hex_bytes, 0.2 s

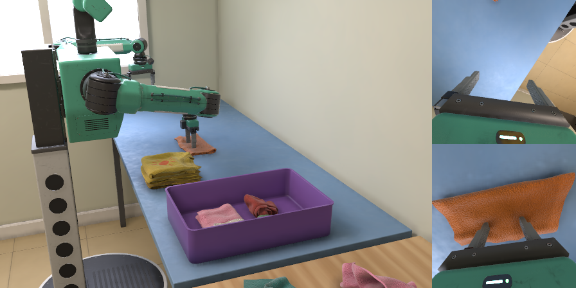R -129 722 2006, 0 100 0, 38 0 -93, 69. L -381 506 2240, -1 100 1, -84 0 -55, 110. Base. Camera 740, -1 34 94, 100 2 0

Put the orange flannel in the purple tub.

8007FF8048008008006DC800800800800800800007800800800
